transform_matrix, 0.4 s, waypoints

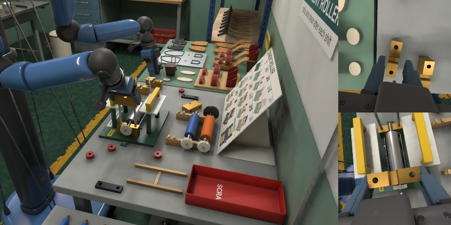R 427 -40 1009, 0 60 -80, 100 0 0, 80. L 403 374 921, 21 -3 -98, -11 -99 0, 34. Base. Camera 745 -787 1467, -18 82 -54, 97 24 3
right matrix: 0.002 1.000 0.001 0.427 0.801 -0.003 0.598 -0.040 0.598 0.000 -0.801 1.009; gripper: 0.080
left matrix: 0.972 -0.113 0.207 0.403 -0.110 -0.994 -0.025 0.374 0.209 0.002 -0.978 0.921; gripper: 0.034
base: 0.000 0.000 0.000

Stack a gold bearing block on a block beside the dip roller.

right matrix: 0.002 1.000 0.002 0.426 0.800 -0.003 0.600 -0.041 0.600 0.001 -0.800 0.961; gripper: 0.066
left matrix: 0.972 -0.113 0.208 0.402 -0.110 -0.994 -0.025 0.374 0.209 0.001 -0.978 0.922
